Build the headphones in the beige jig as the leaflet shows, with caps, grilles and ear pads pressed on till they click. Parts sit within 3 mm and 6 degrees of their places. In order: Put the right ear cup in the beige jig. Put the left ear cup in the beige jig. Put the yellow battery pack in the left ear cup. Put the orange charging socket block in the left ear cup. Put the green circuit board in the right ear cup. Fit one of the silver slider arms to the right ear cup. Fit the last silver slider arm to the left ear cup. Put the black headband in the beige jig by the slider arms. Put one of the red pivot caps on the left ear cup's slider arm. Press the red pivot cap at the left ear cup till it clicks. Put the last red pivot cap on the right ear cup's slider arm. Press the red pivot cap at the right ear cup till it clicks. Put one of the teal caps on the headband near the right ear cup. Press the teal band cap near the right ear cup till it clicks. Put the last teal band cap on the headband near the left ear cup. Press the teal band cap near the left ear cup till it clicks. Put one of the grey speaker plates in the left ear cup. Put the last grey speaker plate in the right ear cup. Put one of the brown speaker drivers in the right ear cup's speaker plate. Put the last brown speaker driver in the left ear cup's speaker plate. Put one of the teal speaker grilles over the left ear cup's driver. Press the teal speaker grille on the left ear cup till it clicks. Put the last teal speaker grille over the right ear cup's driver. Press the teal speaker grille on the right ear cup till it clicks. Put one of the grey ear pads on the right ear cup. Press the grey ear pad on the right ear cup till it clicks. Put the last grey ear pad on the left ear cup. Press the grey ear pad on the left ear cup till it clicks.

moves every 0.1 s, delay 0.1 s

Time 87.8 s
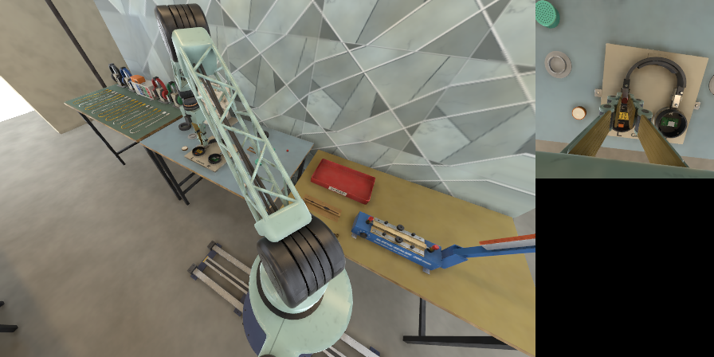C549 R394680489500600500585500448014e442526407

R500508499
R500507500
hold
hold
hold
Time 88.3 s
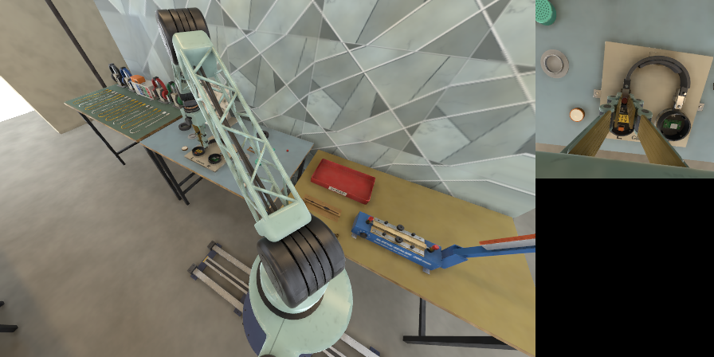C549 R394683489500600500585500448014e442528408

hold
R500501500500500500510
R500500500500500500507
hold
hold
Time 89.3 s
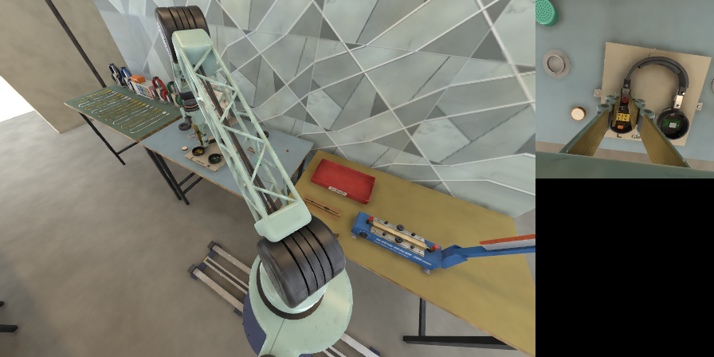C549 R394679489500600500587500450021e442525406

R496491494500475500540
R496496492500470500540
R495501492500466500540
R495501492499465500540
R495501492499464500540
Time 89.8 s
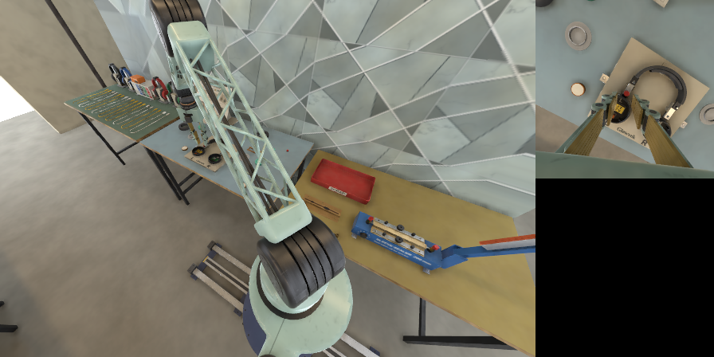C549 R392676486500600501600500499051e441522404

R495502492500463500527
R495502491500464500500
R495502492500466500500
R495502493500468500500
R496502493500470500500
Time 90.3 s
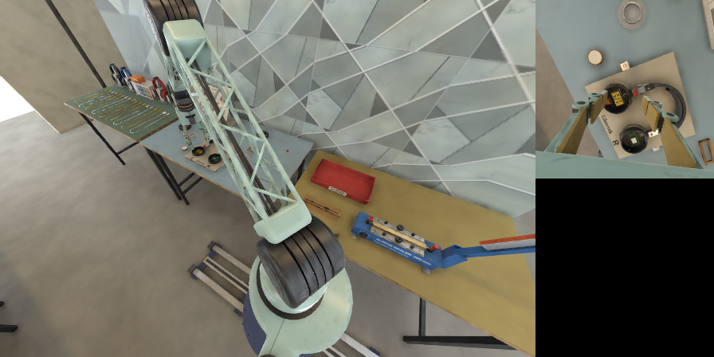C549 R389678481500600500580500560085e439521402

R497502493500474500500
R498504495500479500500
R498505497500487500500
R499506499500494500500
R499508500
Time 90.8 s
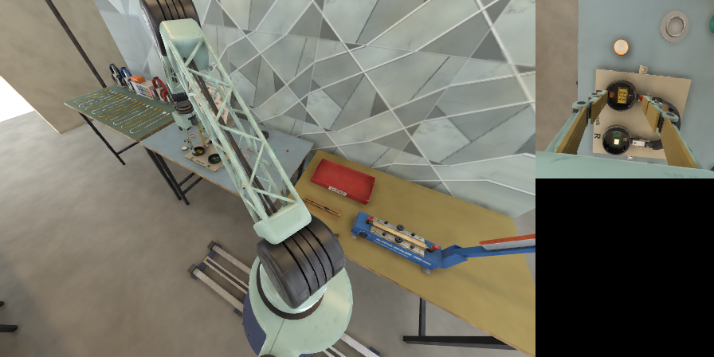C549 R388679479500600500553500585085e438521401

R500508500
R500506500500500500500
hold
hold
R499507498498500501500
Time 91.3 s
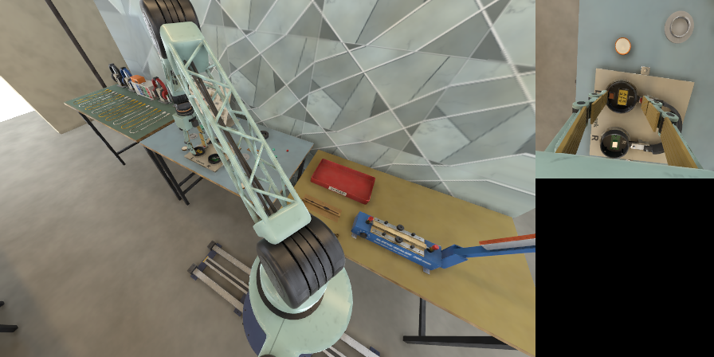C549 R388681479500600501552499586086e438522402

R498512497497500502500
R498516496496500502500
R498519495495500502500
R498519495
R498517495
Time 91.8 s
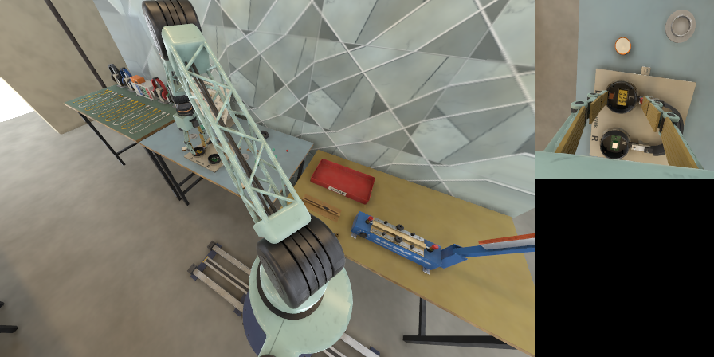C549 R387682479499600499552502586089e438524403

R498512496498500501500
R499508497499500500500
R500504499500500500500
R500501500
R500501500499500501500
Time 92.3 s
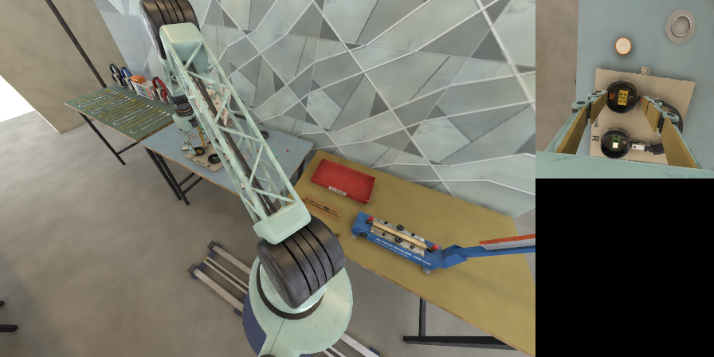C549 R388682479501600501552499585086e437522402

R500501500
hold
hold
R500495500
R503490500500500500460
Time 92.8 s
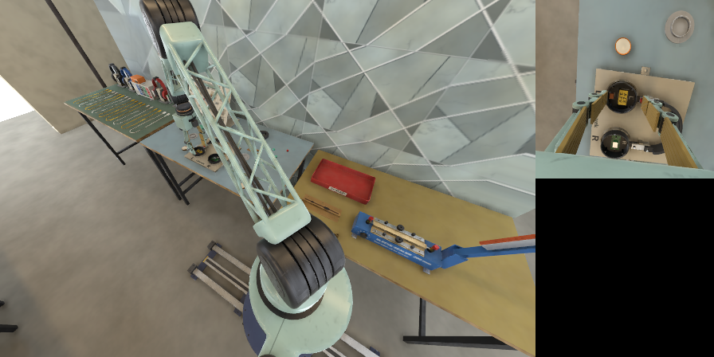C549 R388682479500600500552500586085e438522402

R516485501500500500460
R532486502500500500460
R547490503499500500460
R555495503499500500460
R560499504499500500470
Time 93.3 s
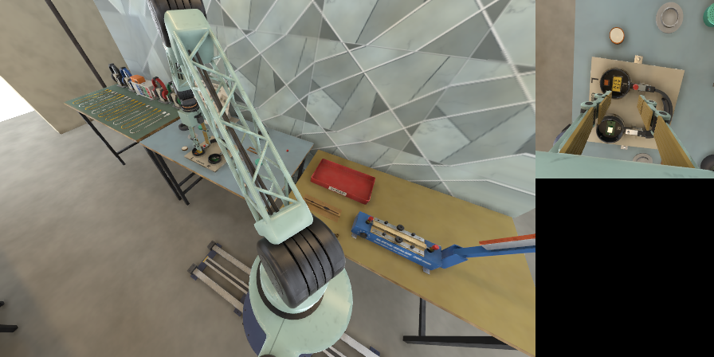C549 R402676480500600501552500586051e449512402

R564500503
R564501503
R564502503
R565502504
R565501504
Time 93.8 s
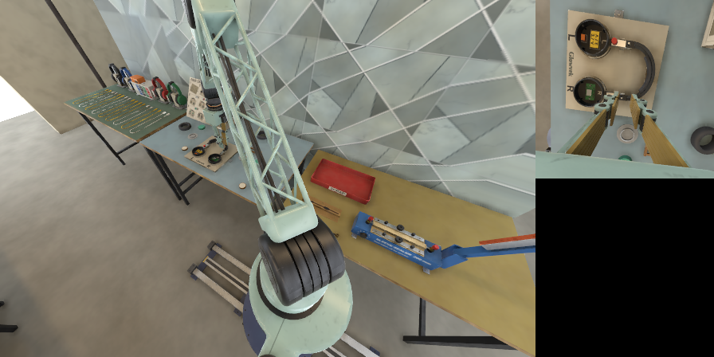C549 R435676481498600501552500586028e469505406

R565501504
R565502503
R565501503
R565501504
R565501503
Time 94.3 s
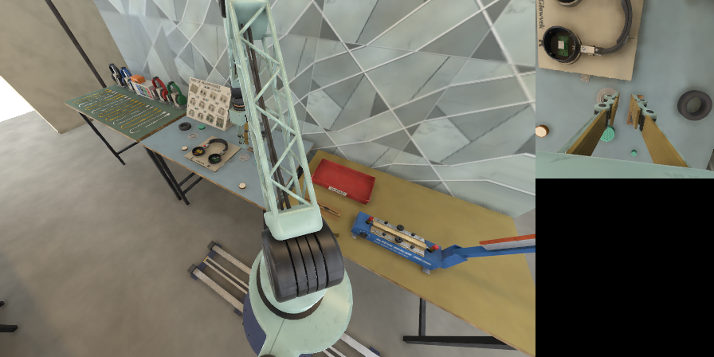C549 R470677483498600500551501586028e490501409

R564502503
R564502504
R564502504
R564503503
R561503503
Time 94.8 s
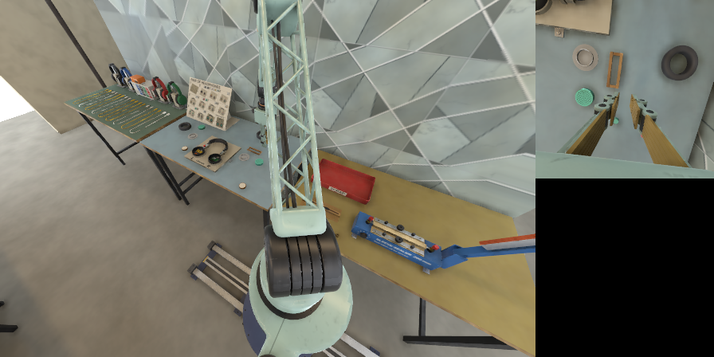C549 R503677485498600500551501586028e511501411

R557504503
R551505503
R542507503
R532509502
R519510501
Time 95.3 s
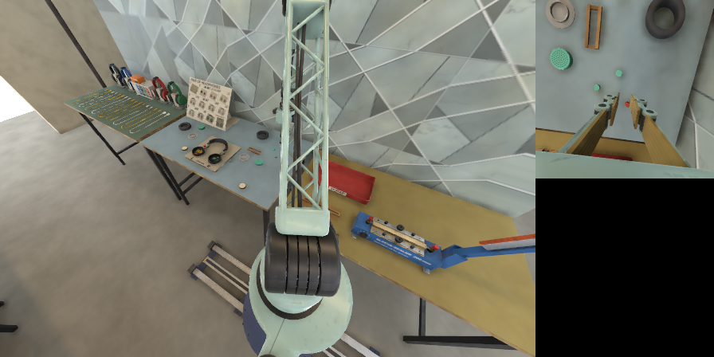C549 R530680486498600500552501586028e527504413

R507509501
hold
hold
R500500500
hold
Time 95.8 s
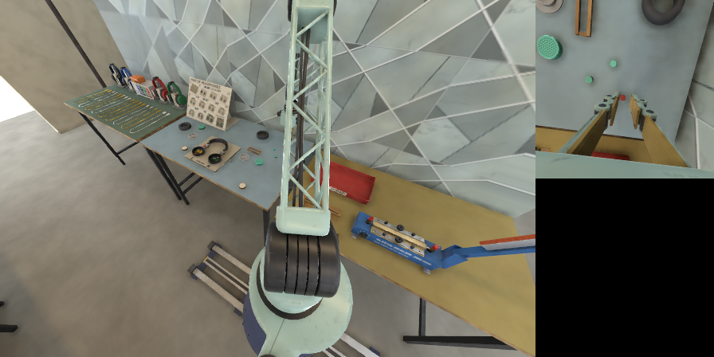C549 R533683486500600500552500586028e528505414

R500501500
R499503499
R499507498
R499513497
R499515497
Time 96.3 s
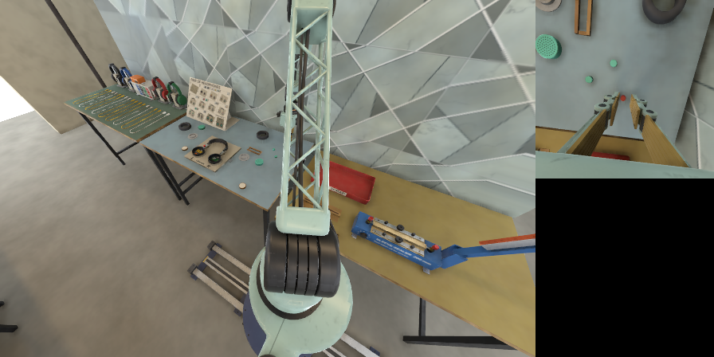C549 R533685486500600500552500586028e528507415

R500513498
R500508500
R500503500
hold
R500500499500500500482
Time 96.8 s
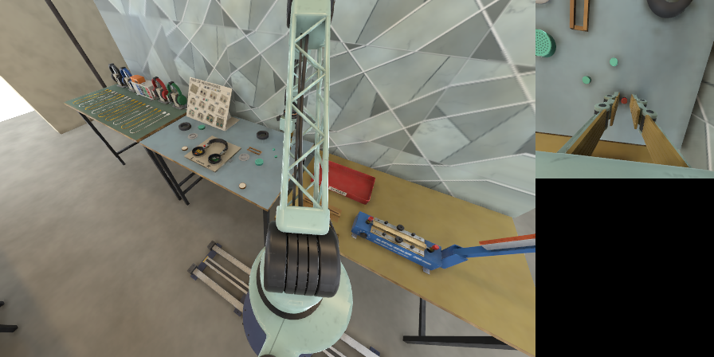C549 R533690485500600500552500586028e528509417

hold
hold
hold
hold
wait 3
R499494500500501500500
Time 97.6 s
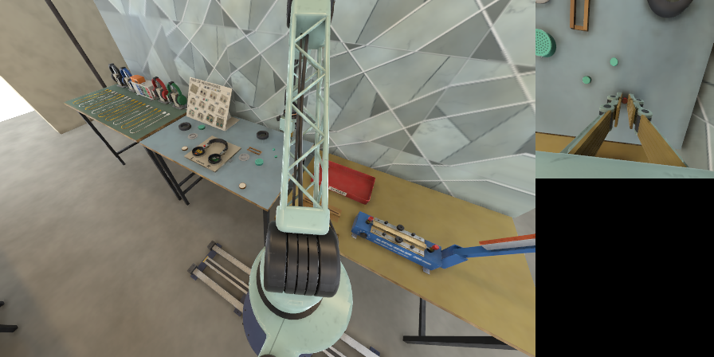C549 R533690485500600500552500586014e528509417

R496487500500502500500
R482482498500507500500
R466483496500514500500
R452486494500519499500
R445489493499522500500
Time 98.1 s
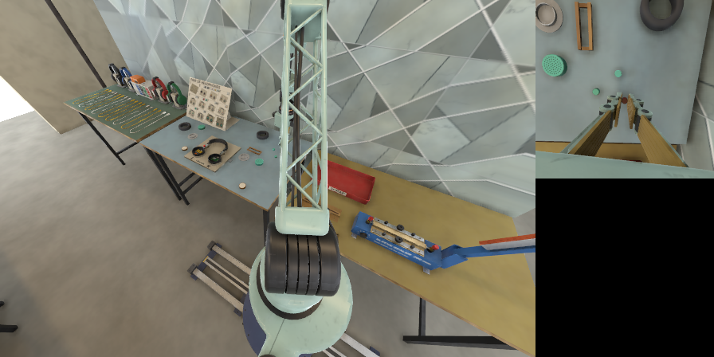C549 R521682484500600501567499575014e519503413

R439492492499525501500
R436494491499526501500
R434495491500527501500
R433495492500528501500
R432495492500528502500
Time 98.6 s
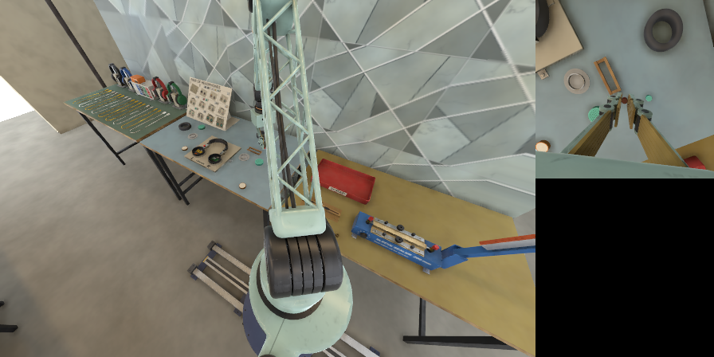C549 R487679479502600501594498535014e497499409

R432494492500527502500
R432494492500527502500
R432494491500528502500
R434496491499528502500
R436496492500526502500
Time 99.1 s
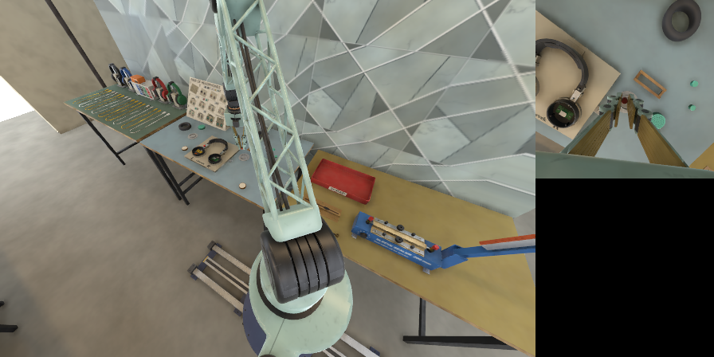C549 R452676475502600500599498485014e474500404

R441498493500524502500
R446500493500522502500
R455504495500519502500
R466508496500514502500
R481511498500508502500
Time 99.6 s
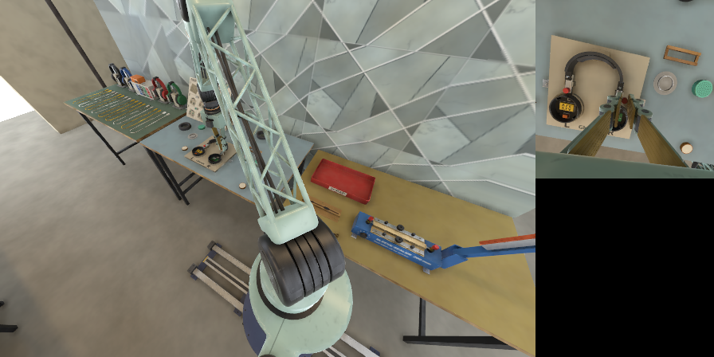C549 R426677471502600500587498451014e459504401

R493511500
R500507501
hold
hold
hold
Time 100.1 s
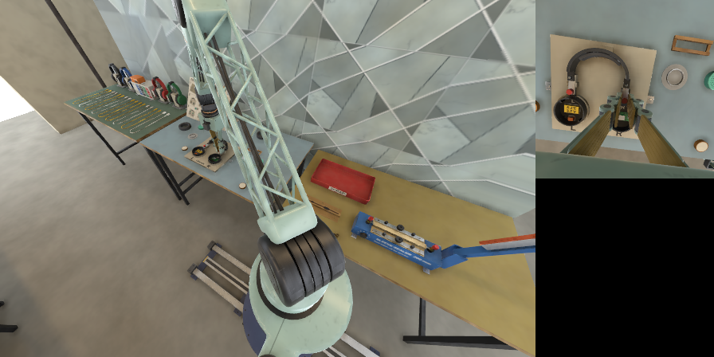C549 R424680471500600500586500448014e458506402

R500504500
R500507500
R499509500
R500507500
hold
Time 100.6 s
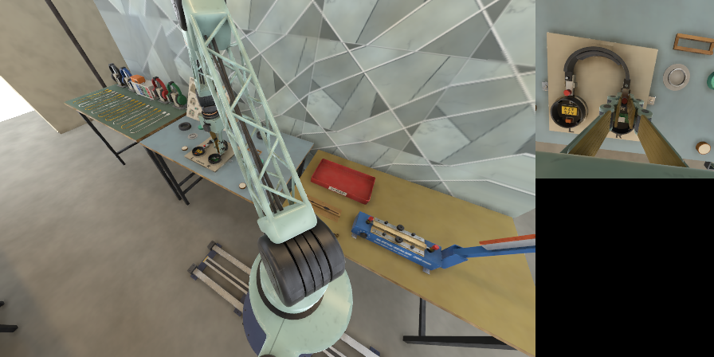C549 R424683471500600500586500448014e457508403

R500501500
hold
hold
hold
hold
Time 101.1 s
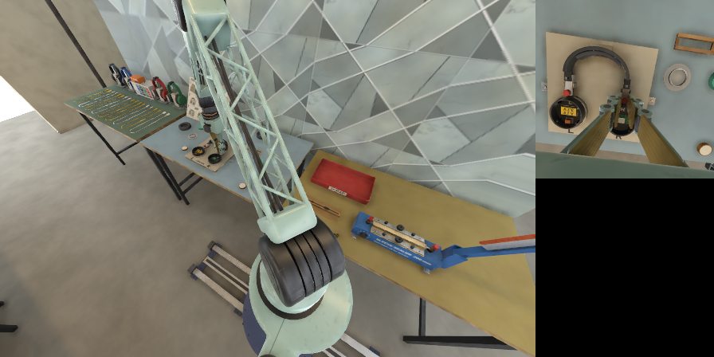C549 R424683471500600500586500448014e457508403

R500500500500500500510
R500500500500500500507
hold
hold
hold
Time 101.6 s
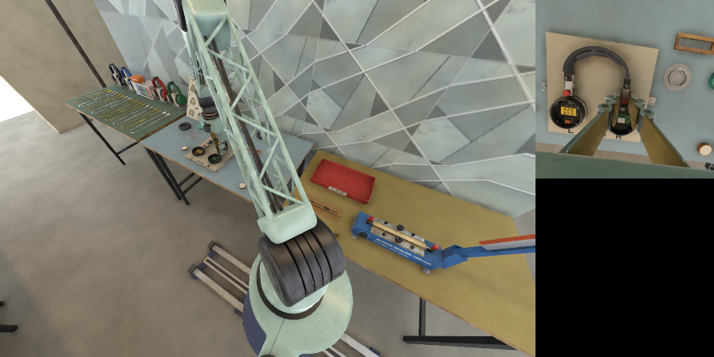C549 R424683471500600500586500448021e457508403

R500496500
R500489500
R499484499500495500500
R498484497500487500540
R497490495500478500540
R496495493500471500540
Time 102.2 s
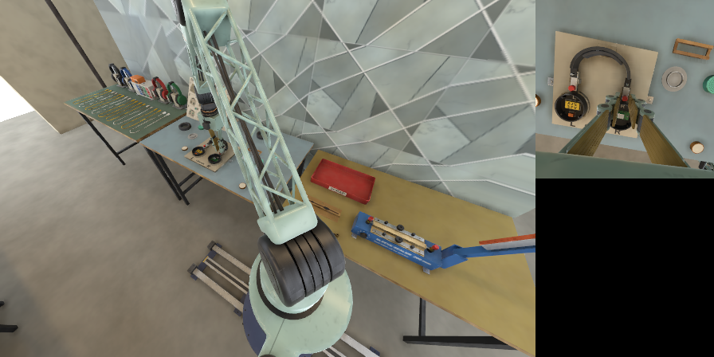C549 R423677470500600500591500459021e458503400

R495499492500467500540
R495501492500465500540
R495501492500465500536
R495501492500464500500
R495502491500464499500
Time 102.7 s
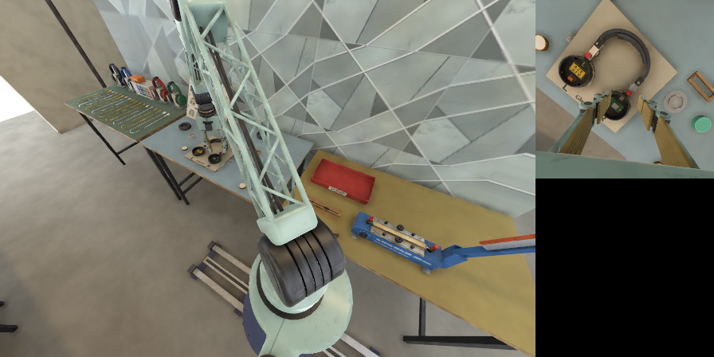C549 R421677466499600501598500520082e456502398

R496503491500465499500
R495503492499467500500
R495502493499468500500
R496503494500472500500
R497503494500477500500
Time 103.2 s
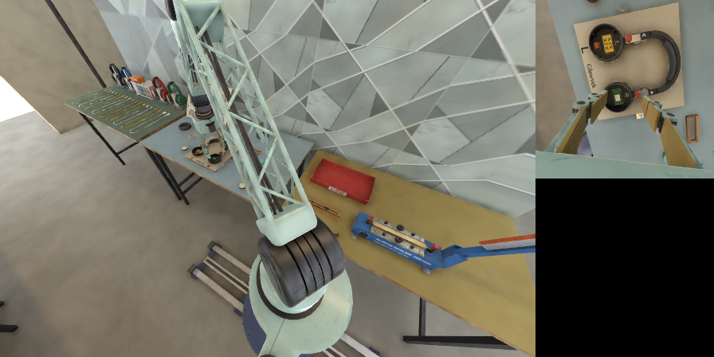C549 R418678462500600500568500573086e454502396

R498504496500485500500
R499506498500492500500
R499508499500497500500
R500508500
R500506500
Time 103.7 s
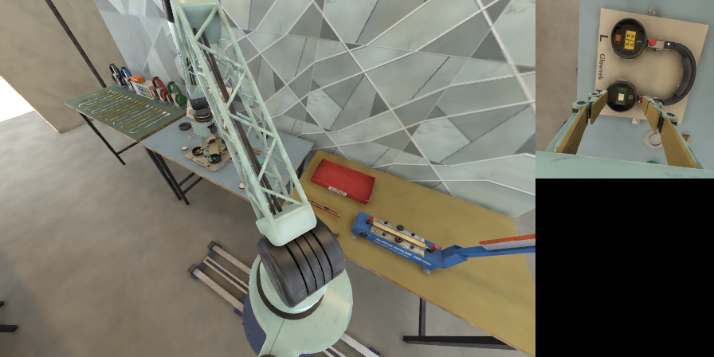C549 R417681461500600500552500585086e452503397

R501503500500500500500
hold
hold
R499507499498500501500
R498512497497500502500
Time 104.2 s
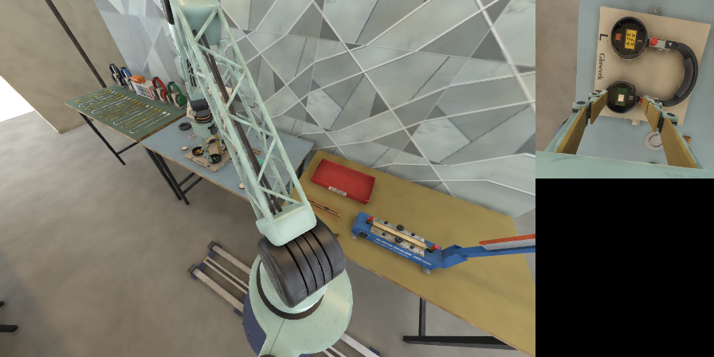C549 R417682461500600500552500586086e452504398

R498516496496500502500
R498518495495500503500
R498518495
hold
R498512495498500500500
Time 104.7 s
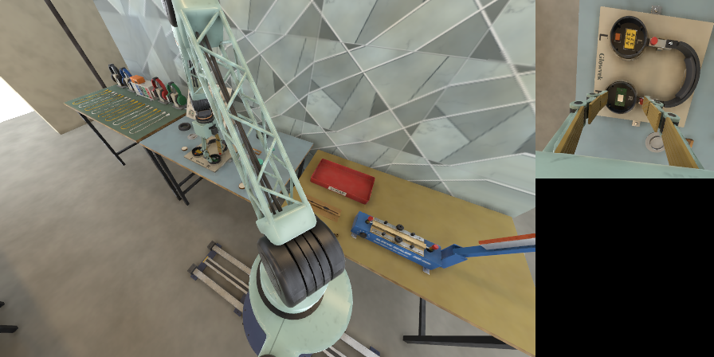C549 R417682461498600499552502586089e453505399

R499507497499500500500
R499503498499500500500
R500501500499500500500
R500501500
R500501500499500501500
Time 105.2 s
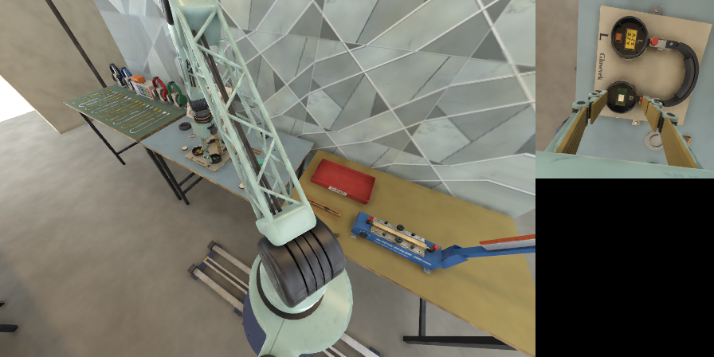C549 R418682461501600500552499586086e452504397

hold
hold
R501495500
R503489500500502500460
R518485502500508500460
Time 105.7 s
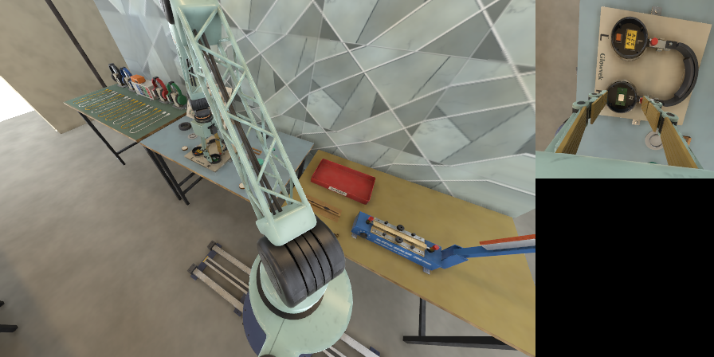C549 R418680461500600500552500585086e453502396

R534487503500516500460
R550492505500523501500
R558496505499527500460
R563500506499529500468
R565502506499531499500
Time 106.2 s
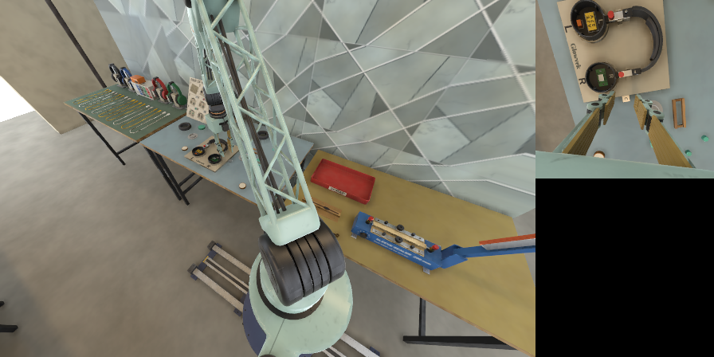C549 R443676463499600500582501557034e470495398

R566501506500531499500
R567502506500531499500
R567503505499531499500
R566503506499532498500
R565503506499531498500
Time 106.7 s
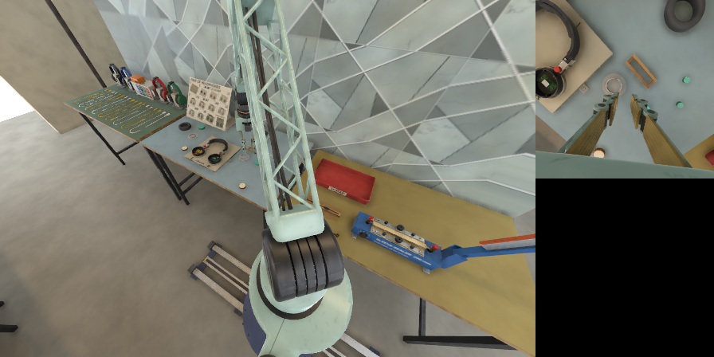C549 R478677466498600500600502503031e492493403

R564503506500530498500
R560504505500528498500
R554506505500525498500
R545508504500521498500
R535510503500516498500
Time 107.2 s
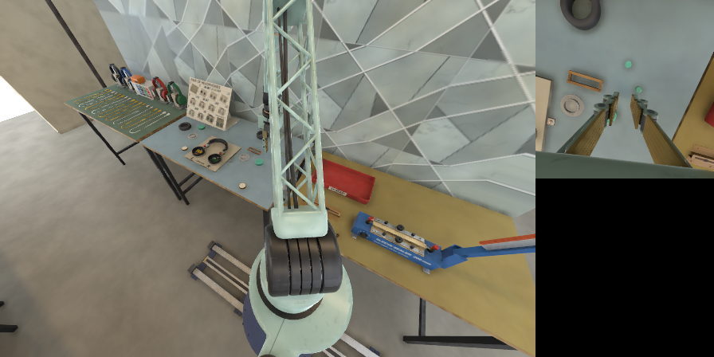C549 R508680468498600500590502456031e511494406

R520510502500509498500
R508509502
R501506501500501498500
hold
hold
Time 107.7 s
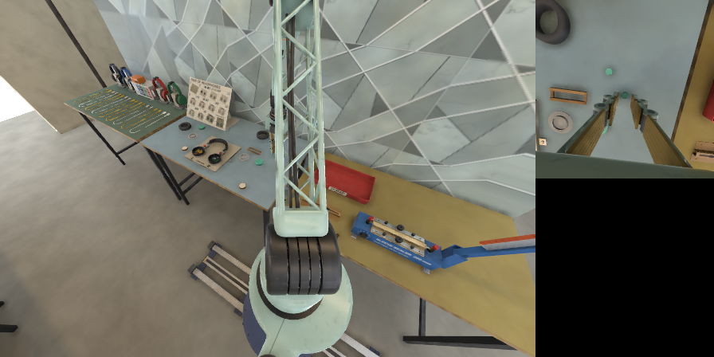C549 R513683469500600500585500448031e514497409

hold
R499507499
R498514498
R498517498
R499513499
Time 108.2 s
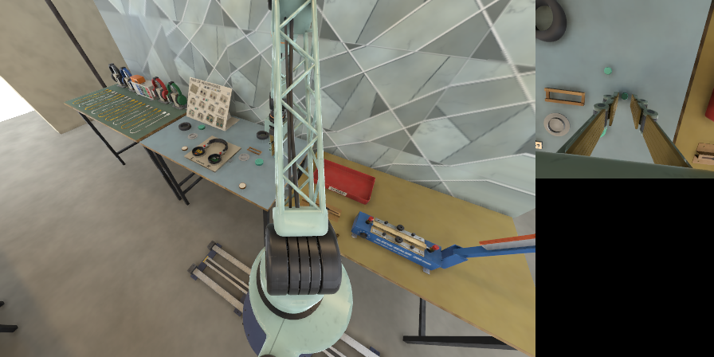C549 R513688468500600500585500448031e514500411

R500507500
hold
hold
R500500500500500500482
hold
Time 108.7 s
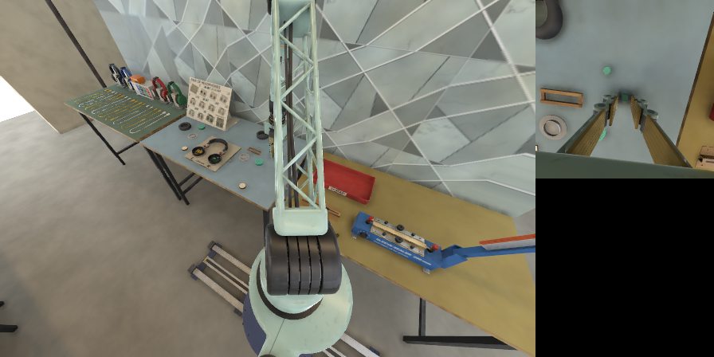C549 R513690468500600500585500448031e514501412

hold
hold
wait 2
R500494500
R498487500
R488479501
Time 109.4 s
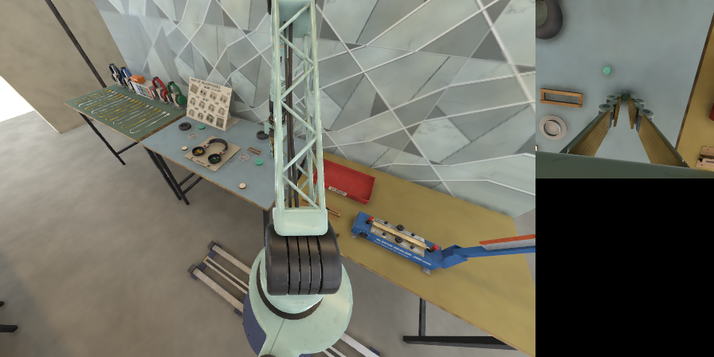C549 R513688468500600500585500448017e514500411

R476477503
R463479504
R454484505
R446489506
R441492506
